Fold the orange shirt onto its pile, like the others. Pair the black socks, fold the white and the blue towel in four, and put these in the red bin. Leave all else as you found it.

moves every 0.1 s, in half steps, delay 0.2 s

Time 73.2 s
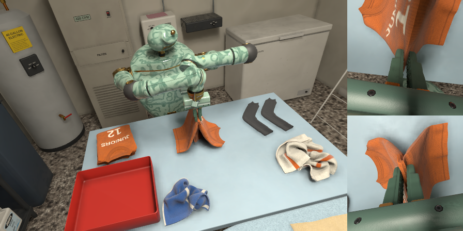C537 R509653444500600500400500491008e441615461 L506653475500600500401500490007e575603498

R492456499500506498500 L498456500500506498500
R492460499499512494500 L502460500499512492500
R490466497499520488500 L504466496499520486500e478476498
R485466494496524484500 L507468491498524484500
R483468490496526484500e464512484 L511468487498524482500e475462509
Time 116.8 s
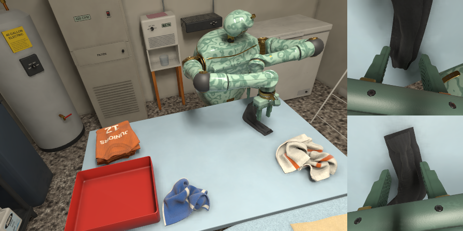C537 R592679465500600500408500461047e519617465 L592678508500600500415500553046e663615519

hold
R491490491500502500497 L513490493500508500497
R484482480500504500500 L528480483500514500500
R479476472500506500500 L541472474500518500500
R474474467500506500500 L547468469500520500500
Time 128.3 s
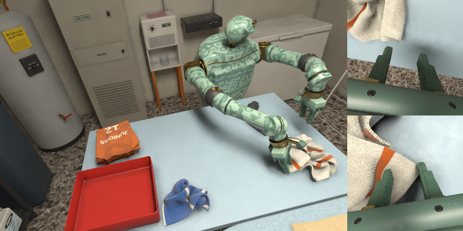C537 R598695398532592479446500416040e532639463 L633671445499600500482500598040e658633511

R500502500
R502504500
R502504500
R502504500498500500497
R500504500498500500509
R500502500500500500500
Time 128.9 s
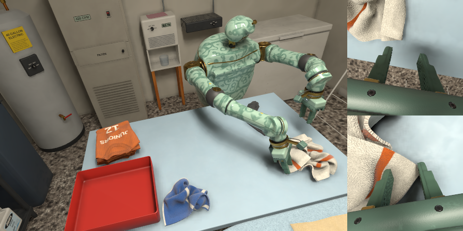C537 R599696398532592479446500416037e532639463 L633671445499600500482500598040e658633511

hold
R500504500
hold
hold
hold
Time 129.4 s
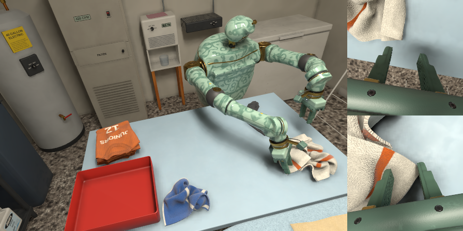C537 R599696398533592479446501416039e533640463 L633671445499600500482500598040e658633511

hold
R500504500498500500490
R500504500498500500490
R498504500500500500497
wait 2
R500504500
R500506500498500502490
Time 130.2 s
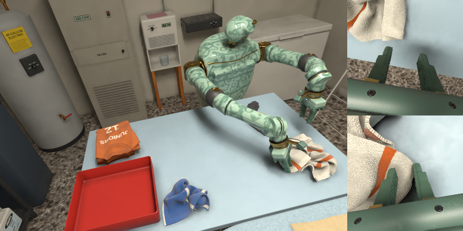C537 R599696398533592479446501416026e532640463 L633671445499600500482500598040e658633511

R500506500498500502490
R498504498500500502497
hold
hold
R498506500
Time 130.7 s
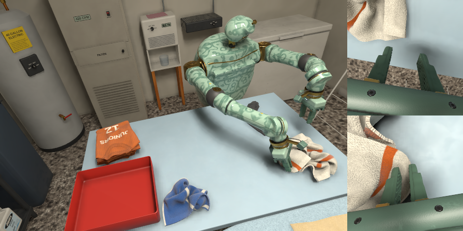C537 R599696398533592479446501416013e533640463 L633671445499600500482500598040e658633511

R498506500498500500493
R498506498498500500493
R498506498500500502495
hold
hold
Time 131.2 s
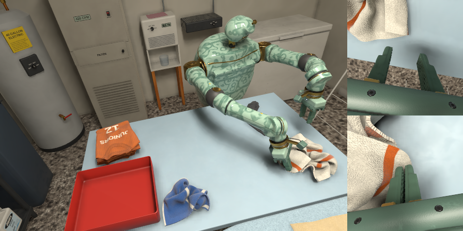C537 R599696398533592479446500416000e533640463 L633671445499600500482500598040e658633511

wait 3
R498492502
R496482502
R494476503
R494474505500500500520
R494482505
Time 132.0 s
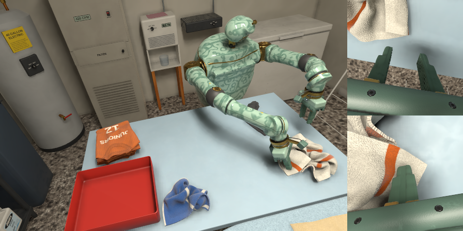C537 R598694398532592479446500416000e532638463 L633672445499600500482500598040e658633511

R496488500500502500525
hold
R498494500
hold
hold
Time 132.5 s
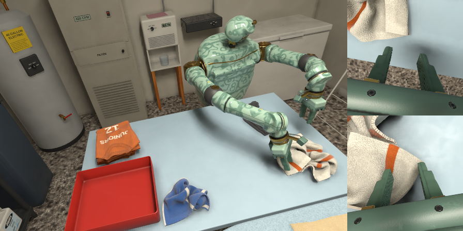C537 R598691398532592479445500416040e530636463 L633671445499600500482500598040e658633511

hold
R500500502
R502502502
R504506500498498498500
R506508499498498498497
R506510499
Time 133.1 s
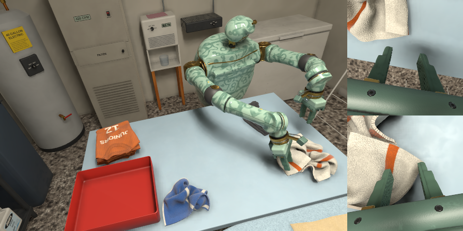C537 R598691398533592479446500416040e531637463 L633671445499600500482500598040e658633511

R506508499
R506508499
R506508499
R506510499500498500500
R504506500500498500497
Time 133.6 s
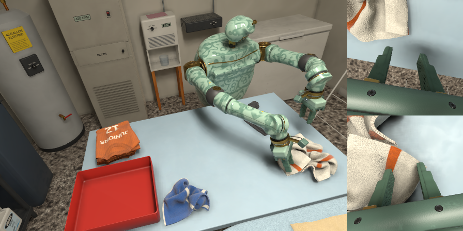C537 R600694397533592479446500416037e533638463 L633671445499600500482500598040e658633511

R502502500500500500497
hold
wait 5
R500502500
hold
R502502502
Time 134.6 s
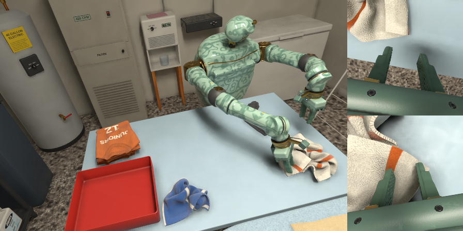C537 R600695397533592479446500416034e535639464 L633671445499600500482500598040e658633511

hold
R500502500
R500504500
hold
hold
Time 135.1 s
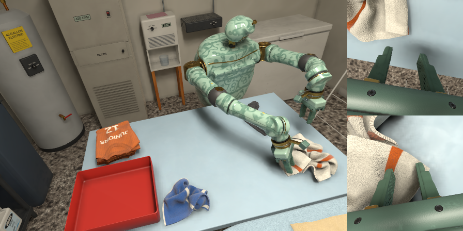C537 R600695397533592479446500416034e536640464 L633671445499600500482500598040e658633511

hold
hold
R500504500
hold
hold
R502504500
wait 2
R500504500
hold
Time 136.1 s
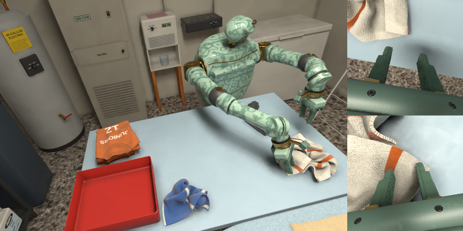C537 R601696397533592479446500416034e536640464 L633671445499600500482500598040e658633511

hold
R500504500498500500490
hold
R500506498
hold
R500506500500500502490
hold
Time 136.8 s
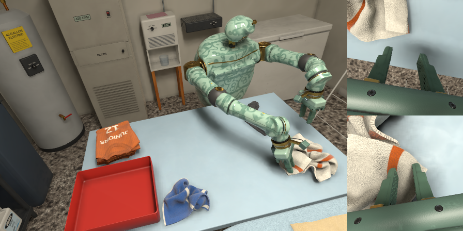C537 R601696397534592479447500415024e536640464 L633671445499600500482500598040e658633511

hold
R498506498500500500500
R498506498500500500493
R500506498500500500493
R500508500
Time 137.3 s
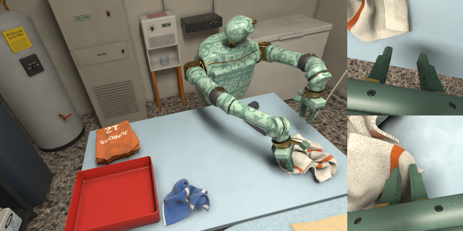C537 R601696397534592479447500415007e537640464 L633671445499600500482500598040e658633511

hold
hold
R498506500
hold
R500508500
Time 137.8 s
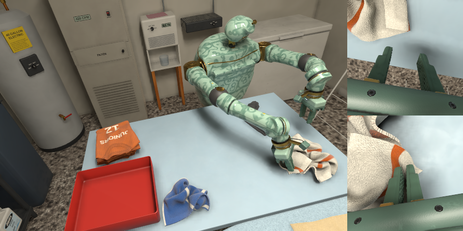C537 R601696397534592479447500415007e537640464 L633671445499600500482500598040e658633511

hold
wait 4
R498506500
hold
R500508500
hold
